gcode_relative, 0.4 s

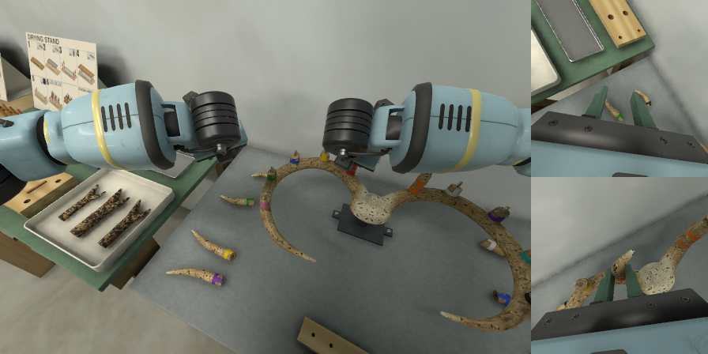R 594 -221 193, 49 -44 -75, -65 -76 1, 19. L 618 114 199, 61 18 -77, 40 -91 10, 41. Base. Head 0 46. Camera 200 0 537, 70 0 -72, 0 -100 0

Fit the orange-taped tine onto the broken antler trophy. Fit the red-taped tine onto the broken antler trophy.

T1 G91 G1 X-0.1 Y-0.1 Z-4.8 A0.0 B0.0 C0.0 S1.4
